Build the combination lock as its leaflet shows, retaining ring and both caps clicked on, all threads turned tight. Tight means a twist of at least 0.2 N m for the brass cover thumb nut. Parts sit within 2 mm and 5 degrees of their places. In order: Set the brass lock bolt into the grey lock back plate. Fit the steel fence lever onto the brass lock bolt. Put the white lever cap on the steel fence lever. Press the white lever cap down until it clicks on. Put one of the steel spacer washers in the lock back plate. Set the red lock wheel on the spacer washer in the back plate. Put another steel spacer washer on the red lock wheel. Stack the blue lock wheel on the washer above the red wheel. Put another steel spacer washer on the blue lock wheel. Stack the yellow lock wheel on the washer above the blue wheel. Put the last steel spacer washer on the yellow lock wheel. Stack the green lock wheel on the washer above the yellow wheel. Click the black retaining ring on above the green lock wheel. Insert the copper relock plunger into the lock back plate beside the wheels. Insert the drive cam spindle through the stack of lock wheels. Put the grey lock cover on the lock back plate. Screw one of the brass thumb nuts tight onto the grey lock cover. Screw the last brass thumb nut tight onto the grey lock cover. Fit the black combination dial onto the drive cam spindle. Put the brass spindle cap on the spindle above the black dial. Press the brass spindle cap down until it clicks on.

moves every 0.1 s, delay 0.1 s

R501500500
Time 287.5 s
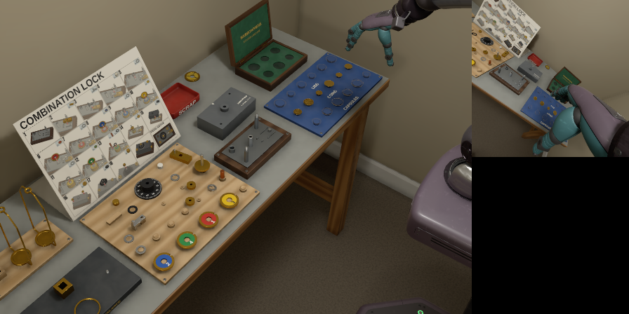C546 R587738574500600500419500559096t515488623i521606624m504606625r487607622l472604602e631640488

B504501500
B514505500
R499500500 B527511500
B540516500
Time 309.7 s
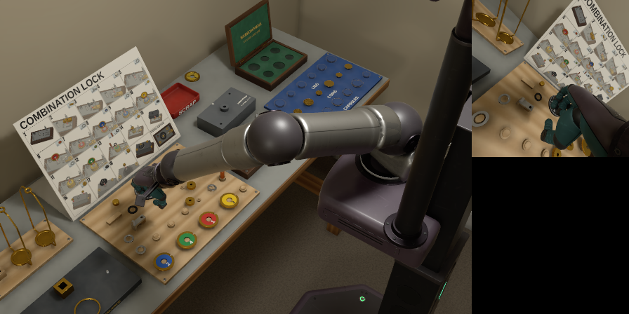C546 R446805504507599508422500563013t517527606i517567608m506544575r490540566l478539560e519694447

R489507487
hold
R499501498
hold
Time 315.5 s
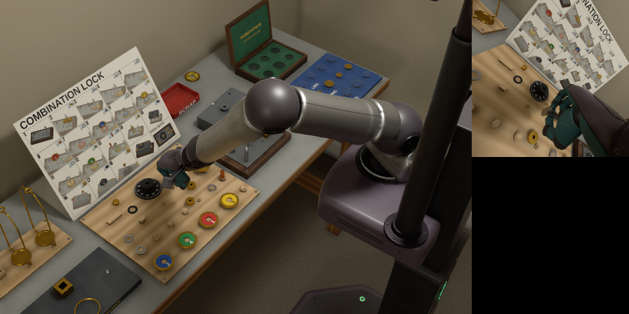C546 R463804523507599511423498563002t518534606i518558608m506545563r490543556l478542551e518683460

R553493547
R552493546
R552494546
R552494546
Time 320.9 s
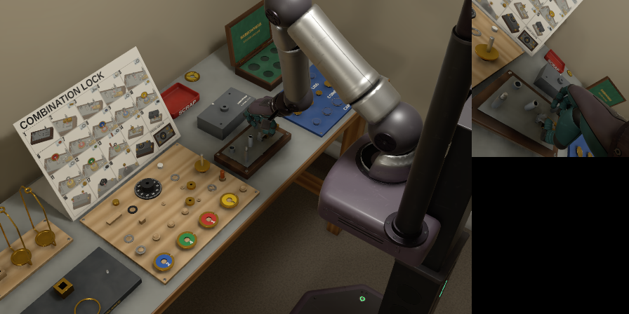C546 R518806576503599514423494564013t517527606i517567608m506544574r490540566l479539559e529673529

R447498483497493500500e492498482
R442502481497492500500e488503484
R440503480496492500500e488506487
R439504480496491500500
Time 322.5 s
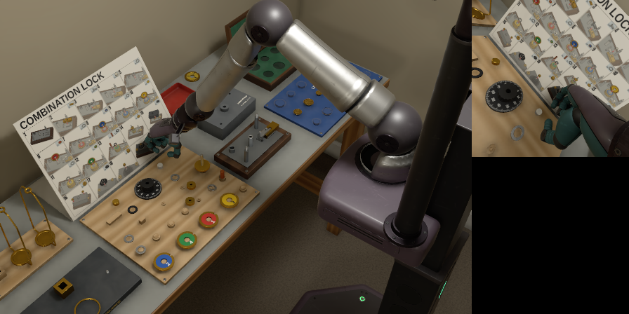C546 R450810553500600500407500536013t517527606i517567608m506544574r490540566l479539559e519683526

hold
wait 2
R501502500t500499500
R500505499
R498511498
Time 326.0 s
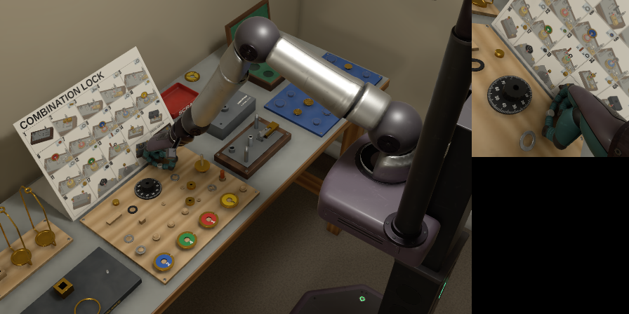C546 R448821552500600500407500536003t518533606i518559608m506544565r490541558l479541553e513693524

R503494501500501500500m500501498r499501499
R509489503500503500500
R516485505500507500500
R527481509500511500500r500501499
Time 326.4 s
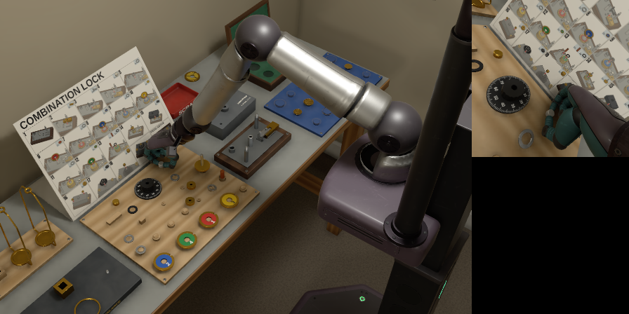C546 R449820552500600500407500538004t518533606i518559608m506545563r490542557l478541551e514692524

R536479512501515500500
R545478516501518500500
R550478518501521500500
R553478519501522500500
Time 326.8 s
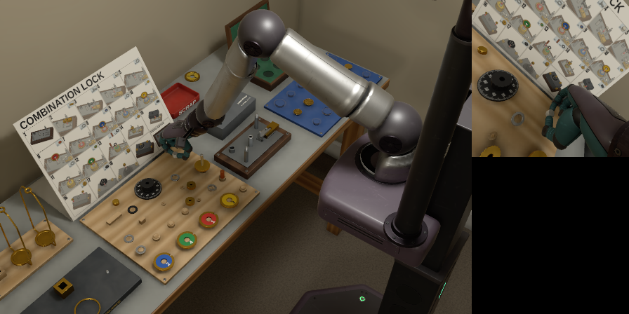C546 R461813556500600501415500553004t518533606i518559608m506545563r490543556l478541551e515684517

R554479519501523500500
R555480519501523500500
R555482519501523500500
R555485519501523499500
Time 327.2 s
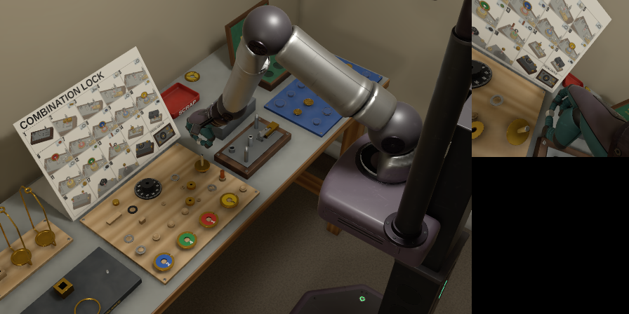C546 R478806563500600502432499573004t518533606i518559608m506545563r490543556l478541551e517677509

R555488519501522499500
R554491519501522499500
R554493519501522500500e498500491
R554495519501523500500e497503494
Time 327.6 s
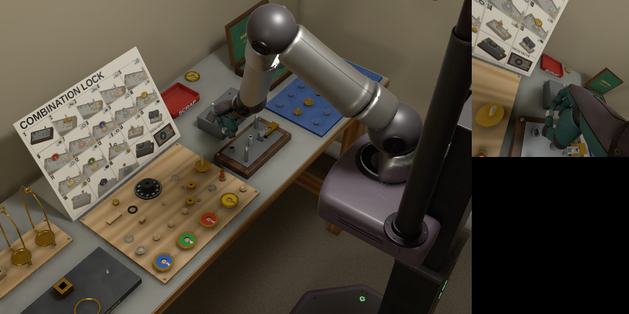C546 R496802570501600502453498588004t518533606i518559608m506545563r490543556l478541551e519673505

R554496519501523500500
R553498519501522500500
R549500518501520500500
R541504514501517500500
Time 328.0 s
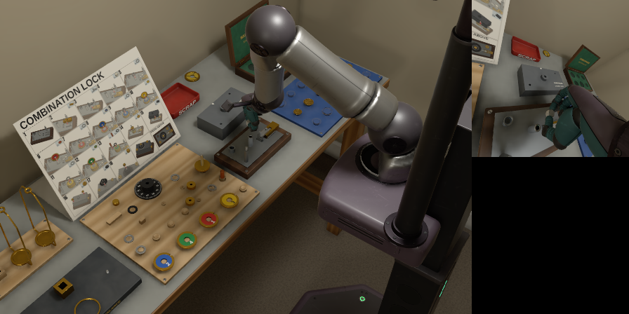C546 R514801576501600503478497597004t518533606i518559608m506545563r490543556l478541551e518674505

R532509511501513500500
R521513507501509500500
R513515504
R506513501t499504498
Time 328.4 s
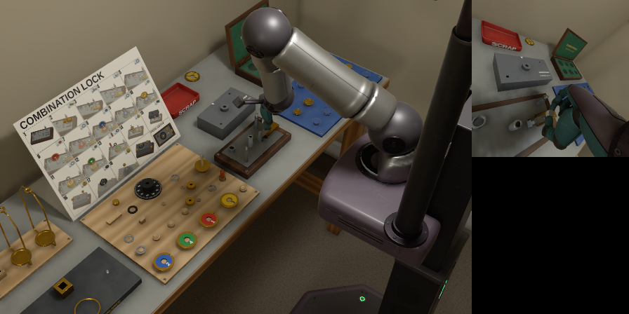C546 R524804580501600504492496600004t518533606i518559608m506545563r490543556l478541551e517677508

R503509500
R501505500
hold
hold
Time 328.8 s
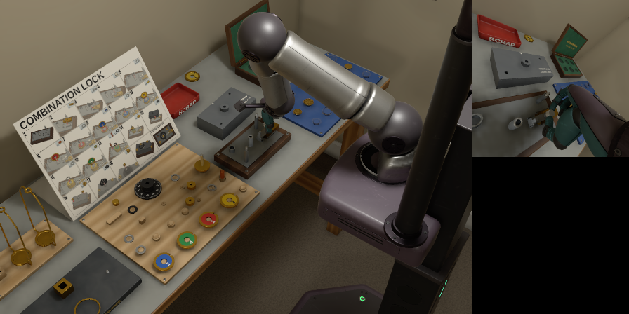C546 R524807580502600504493496600004t517533606i518559608m506545563r490543556l478541551e515681509

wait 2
R501501500
R501503500500500501500
R501505500
R502506500
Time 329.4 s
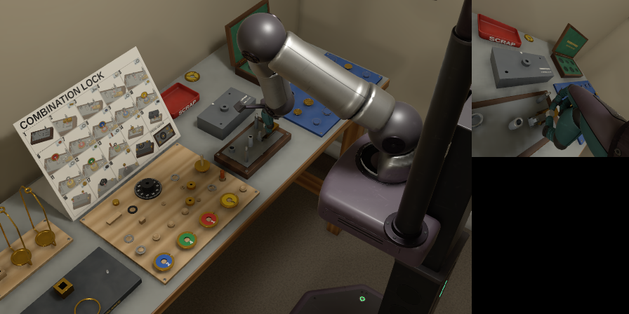C546 R524808580502600504493496600004t517533606i518559608m506545563r490543556l478541551e514681509

R501506500
R501505500
R501504500
hold
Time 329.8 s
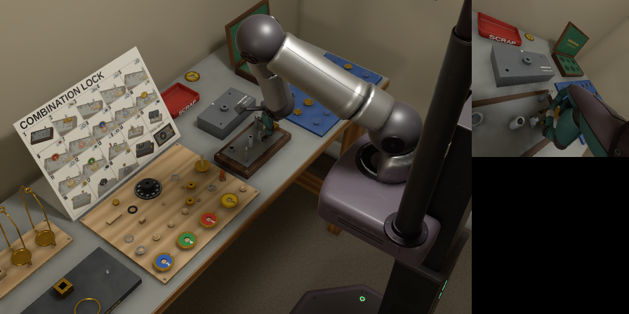C546 R524810580501600504493496600004t517533606i518559608m506545563r490543556l478541551e513683511

hold
R501500500
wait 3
Rt500503499i501494497
Rt500501500i500498499
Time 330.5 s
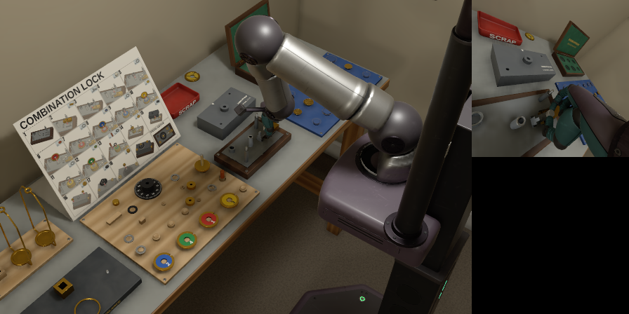C546 R524811580501600504493496600004t517533606i518559608m506545563r490543556l478541551e513684511

Rt500499500i500501500
Rt500497500i500503500
Rt500496501i500503500
Rt500498500
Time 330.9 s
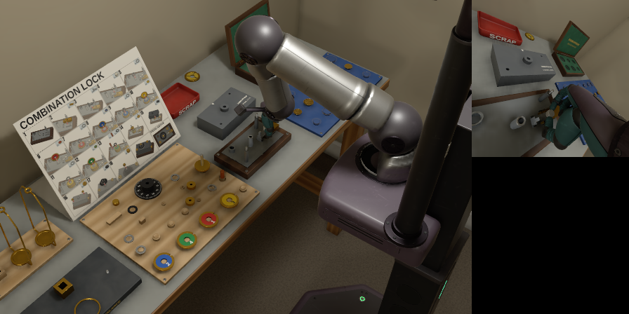C546 R524811580501600504493496600007t517531606i518561608m506545563r490543556l478541551e513684511

R501499500t500500499i499502500m500499504r500498502l500499502
R501496500t500501499m500500506r500498506l500498505
R501492500499500500500m500500506r500500505l500499504
R501490500497500501500m500500506r500500503
R501489501496500501500m500499505r500500502l501500502
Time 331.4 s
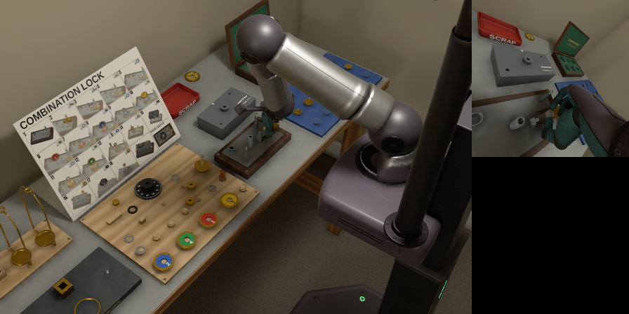C546 R524810580501600504493496600009t517530606i518564608m506544569r490541561l478540555e514683511

R501492501r500500502
Rm500500502r500500502l500500502
Rr500500502l500500502
Rr500500502
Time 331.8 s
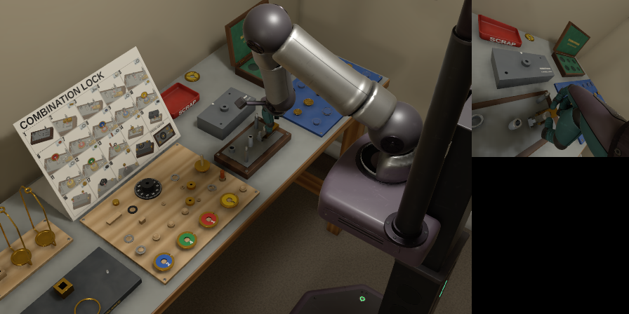C546 R524807580500600500493500600009t517530606i517564608m506543573r490541563l478540557e517678513

hold
Rr500499501l501500501
Rt500505500i501494499r500499501
hold
Ri501495500
Ri500495500
